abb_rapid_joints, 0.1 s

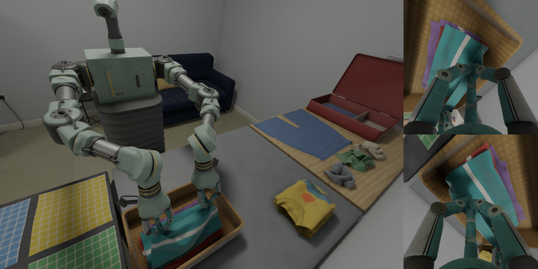R joints 86 7 -92 47 -128 86 78, 712 -74 925, 30 0 -96, -48 87 -15, 0, tips 0 -11 146, 3 3 147, -6 4 146. L joints 84 13 -87 54 -134 90 77, 707 106 928, 30 0 -95, 47 87 15, 0, tips 0 9 145, 5 -3 146, -9 -3 146. Torso joints 378. Base. Camera 959 -123 1492, -65 45 -61, 52 85 8
T_ROB_R: MoveAbsJ [86.2,7.0,-91.8,47.5,-128.3,86.4,77.6], vmax, fine, tool0;
T_ROB_R: g_MoveTo 0.0;
T_ROB_R: Set_thumb [0.0,-10.7,146.3];
T_ROB_R: Set_index [3.3,3.2,147.0];
T_ROB_R: Set_middle [-6.2,4.0,146.0];
T_ROB_L: MoveAbsJ [84.3,12.5,-86.5,54.0,-134.3,89.7,76.8], vmax, fine, tool0;
T_ROB_L: g_MoveTo 0.0;
T_ROB_L: Set_thumb [0.0,9.0,145.4];
T_ROB_L: Set_index [4.8,-2.7,145.7];
T_ROB_L: Set_middle [-9.0,-3.2,146.4];
Set_torso [377.6];
Set_base [0.0,0.0,0.0];

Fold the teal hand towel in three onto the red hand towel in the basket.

T_ROB_R: MoveAbsJ [85.8,6.3,-92.2,45.9,-126.6,88.9,75.0], vmax, fine, tool0;
T_ROB_R: g_MoveTo 41.2;
T_ROB_R: Set_thumb [0.0,18.6,125.9];
T_ROB_R: Set_index [-30.7,-17.7,110.2];
T_ROB_R: Set_middle [27.8,-15.9,113.1];
T_ROB_L: MoveAbsJ [84.0,12.3,-87.1,53.4,-132.7,92.0,75.1], vmax, fine, tool0;
T_ROB_L: g_MoveTo 37.9;
T_ROB_L: Set_thumb [0.0,-18.0,126.3];
T_ROB_L: Set_index [-27.6,16.3,113.1];
T_ROB_L: Set_middle [26.7,15.8,113.9];
Set_base [0.0,-0.1,0.0];
